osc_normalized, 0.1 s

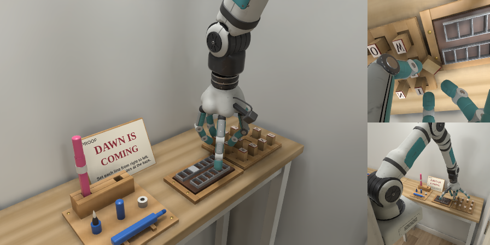R 626 -20 61, 11 -8 -99, 81 58 4, 39, tips 0 -28 147, 111 -36 130, 15 21 147, -17 23 147, -112 -36 129. Base. Camera 118 361 420, 78 -43 -45, -47 -88 1

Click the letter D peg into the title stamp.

[-0.001, 0.001, -0.055, 0.000, 0.000, 0.000, 0.50, 0.000, 0.000, 0.000, 0.000, 0.000, 0.000, 0.000, 0.000, 0.000, 0.000, 0.000, 0.000, 0.000, 0.000, 0.000, 0.000, 0.000, 0.000]
